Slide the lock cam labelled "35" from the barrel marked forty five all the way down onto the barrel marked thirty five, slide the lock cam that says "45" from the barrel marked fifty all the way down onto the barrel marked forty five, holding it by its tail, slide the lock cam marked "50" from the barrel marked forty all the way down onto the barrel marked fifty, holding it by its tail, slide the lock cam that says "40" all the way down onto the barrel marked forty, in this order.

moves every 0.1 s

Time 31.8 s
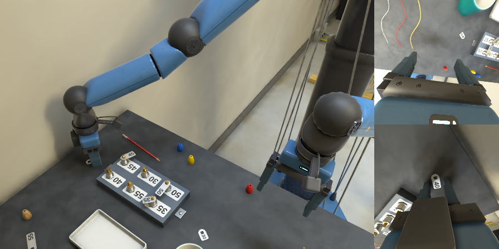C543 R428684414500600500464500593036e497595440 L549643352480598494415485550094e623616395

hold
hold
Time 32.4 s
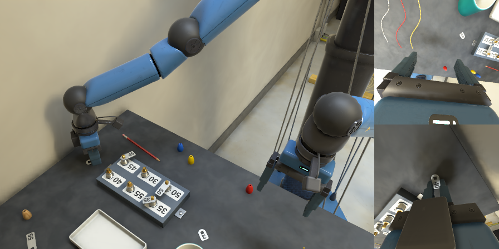C543 R428684414500600500464500593018e497595440 L549643352480598494415485550094e623616395

hold
R500495500
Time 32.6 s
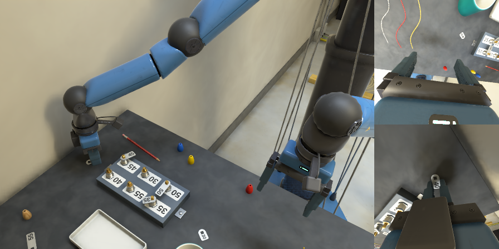C543 R428684414500600500464500593018e497594440 L549643352480598494415485550094e623616395

R500486500
R500475500
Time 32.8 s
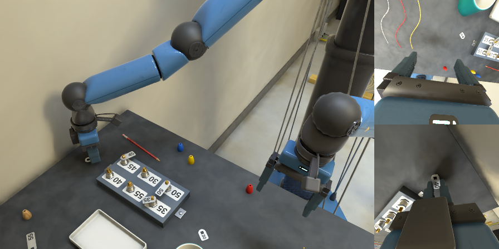C543 R428680414500600500464500593018e499597440 L548643352480598494415485550094e623616395

R501467501
R503465499500497500500
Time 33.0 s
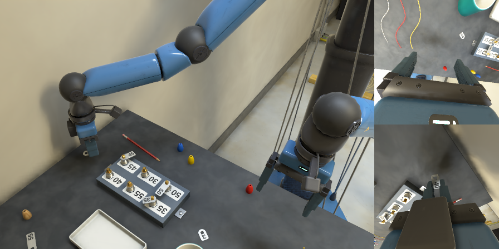C543 R428672414499600500464500593018e502601442 L549643352480598494415485550094e623616395

R506469496500491500500
R508478492501487499500
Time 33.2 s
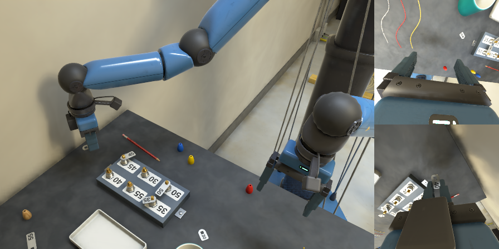C543 R429666413499600500456500590018e504603442 L549643352480598494415485550094e623616395

R510489490501484499500
R511497490500482499500
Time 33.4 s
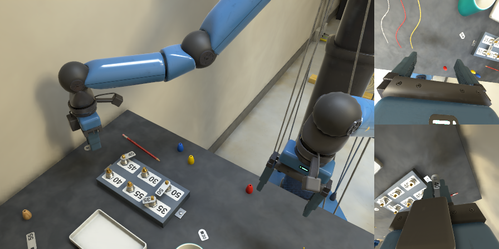C543 R432664411500600501445499583018e505604441 L549643352480598494415485550094e623616395

R511500490500482499500
R511499490501482500500
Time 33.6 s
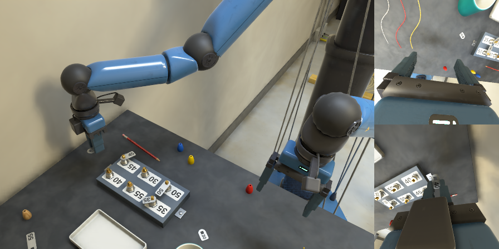C543 R434664408500600501434500575018e507605440 L549643352480598494415485550094e623616395

R512499490501482500500
R511500491500482499500
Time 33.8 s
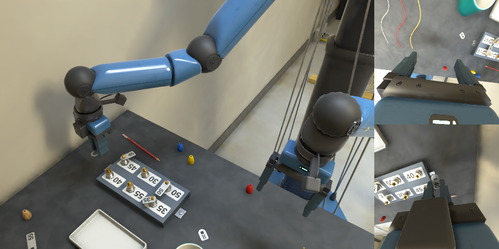C543 R437664406500600501424499565018e509606439 L549643352480598494415485550094e623616395

R511500491500482499500
R511500490500482500500
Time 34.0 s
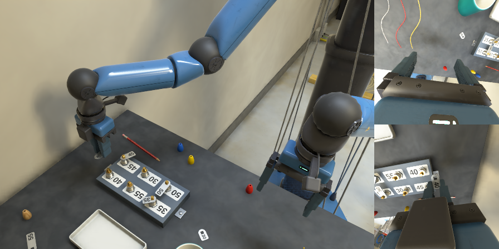C543 R439664404500600502415500553018e510607438 L549643352480598494415485550094e623616395

R511500490500482500500
R511500490501482500500
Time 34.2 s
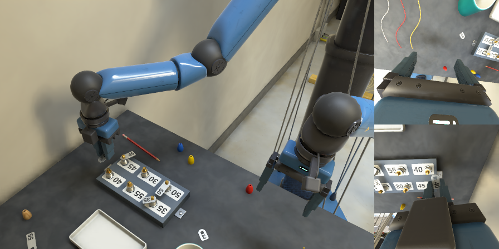C543 R442664402500600502409499541018e512608438 L549643352480598494415485550094e623616395

R510501491501484500500
R508506494500488499500
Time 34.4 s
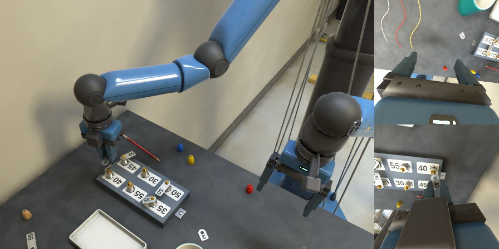C543 R444665400500600503405499530018e513609437 L549643352480598494415485550094e623616395

R504511497500494499500
R501511499500498500500
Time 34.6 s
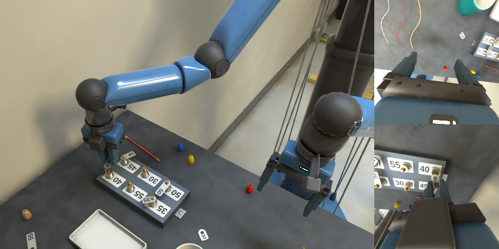C543 R444668399501600503404500526018e514609437 L549643352480598494415485550094e623616395

hold
hold
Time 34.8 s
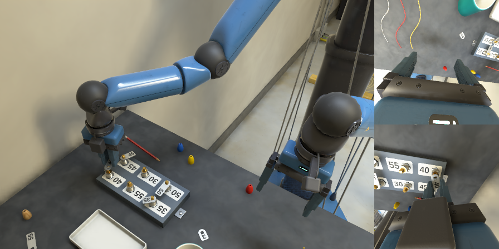C543 R444668399501600503403500526018e514609437 L549643352480598494415485550094e623616395

hold
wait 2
R500501500
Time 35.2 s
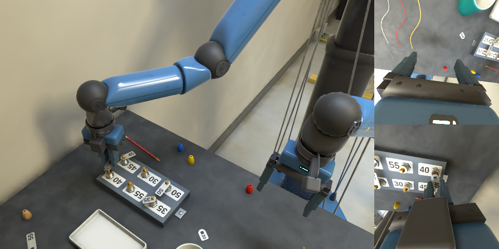C543 R444668399500600503403500526018e514609437 L549643352480598494415485550094e623616395

R500503500
R500504500
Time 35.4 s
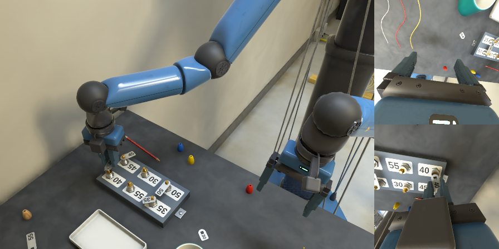C543 R444669399500600503404500526018e514609437 L549643352480598494415485550094e623616395

R500503500
R500504500
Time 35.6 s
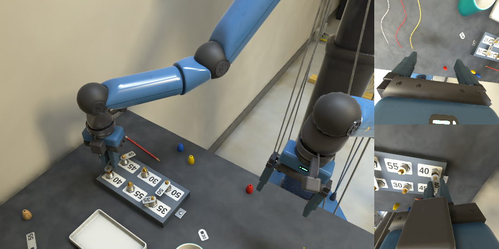C543 R444670399500600503404500526018e514609437 L549643352480598494415485550094e623616395

R500505500
R500506500
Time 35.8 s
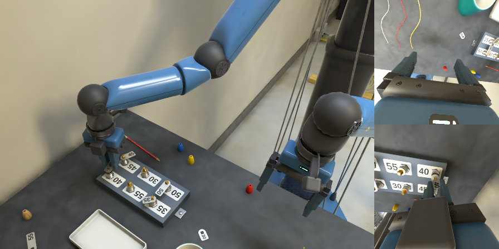C543 R444671399500600503404500526018e514609437 L549643352480598494415485550094e623616395

R500506500
R500504500
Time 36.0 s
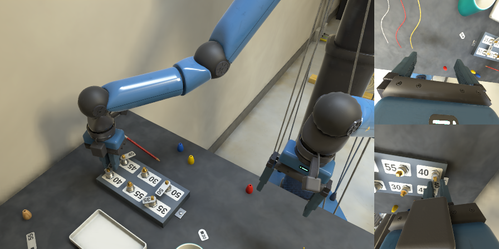C543 R444673399500600503404500526018e514609437 L549643352480598494415485550094e623616395

hold
hold
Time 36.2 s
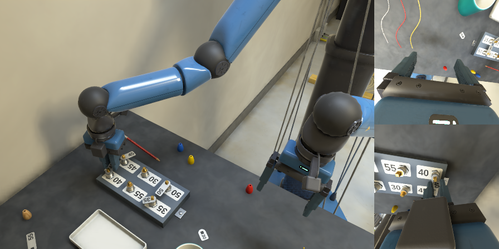C543 R444673399500600502404500526018e514609437 L549643352480598494415485550094e623616395

R500501500500500500518
hold
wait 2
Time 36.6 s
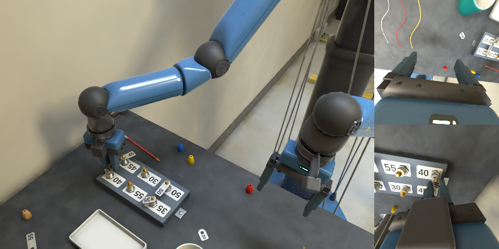C543 R444673399500600502403500526022e514609437 L549643352480598494415485550094e623616395

hold
hold
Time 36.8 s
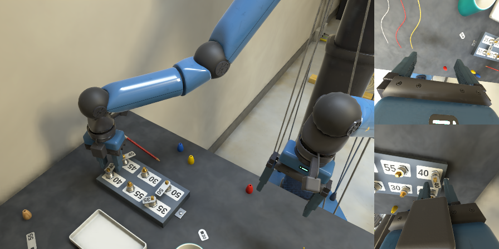C543 R444673399500600502403500526036e514609437 L549643352480598494415485550094e623616395

R501494500
R501484500
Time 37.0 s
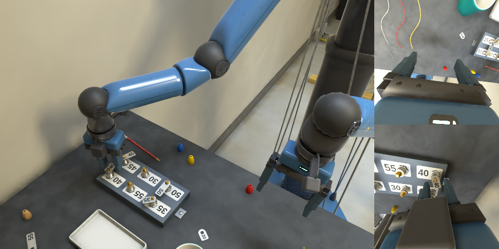C543 R444672399500600502403500526036e514609437 L549643352480598494415485550094e623616395

R503475502498500503500
R507468504496500508500
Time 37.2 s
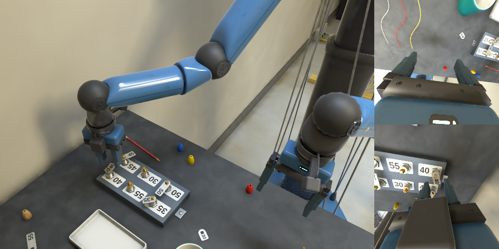C543 R445667399498600501404498526036e516611438 L549643352480598494415485550094e623616395

R511466506494500512500
R513466507492500514500
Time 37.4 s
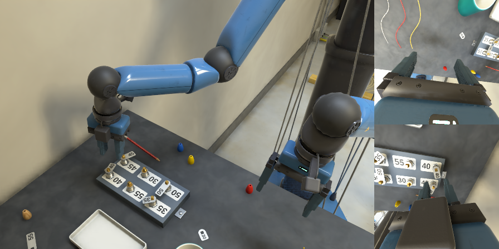C543 R447659400489599496404490527036e522616441 L548643352480598494415485550094e623616395

R513472507493500513500
R510480506495500509500
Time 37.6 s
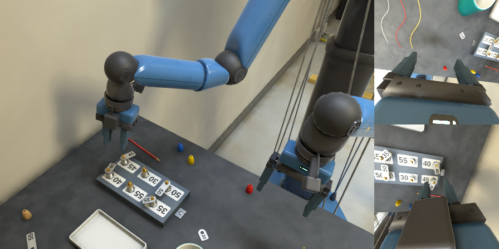C543 R450652402479597491406482527036e529620445 L549643352480598494415485550094e623616395

R505489503497500505500
R501496501
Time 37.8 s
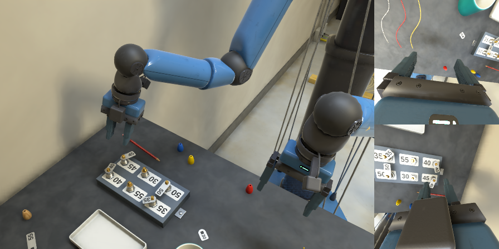C543 R451649403474596488406479528036e531621446 L549643352480598494415485550094e623616395

hold
hold
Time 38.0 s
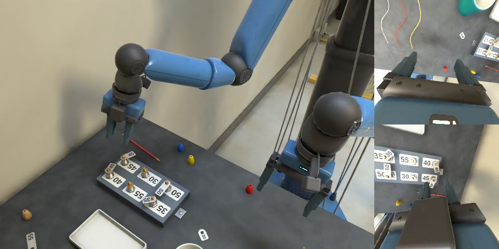C543 R451649403474596488406478528036e531622446 L549643352480598494415485550094e623616395

hold
hold
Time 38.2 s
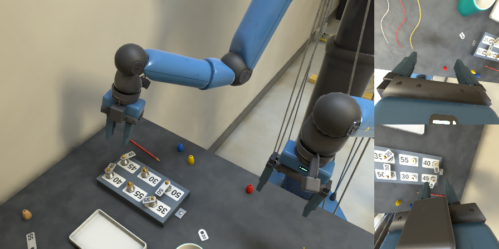C543 R451649403474596488406479528036e531622446 L549643352480598494415485550094e623616395

hold
hold
